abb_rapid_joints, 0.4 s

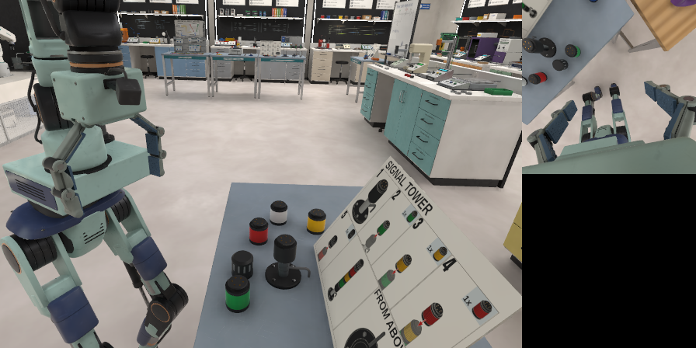R joints 26 4 4 115 0 61 -22, 381 -147 285, 0 0 -100, 0 -100 0, 138. Torso joints 371. Base. Camera 773 -422 524, -42 80 -43, 88 48 3
MoveAbsJ [26.0,3.8,3.5,115.0,-0.3,61.3,-22.3], vmax, fine, tool0;
g_MoveTo 138.0;
Set_torso [370.9];
Set_base [0.0,0.0,0.0];

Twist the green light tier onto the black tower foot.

MoveAbsJ [25.6,4.4,3.9,115.2,-0.4,60.4,-23.5], vmax, fine, tool0;
g_MoveTo 98.0;
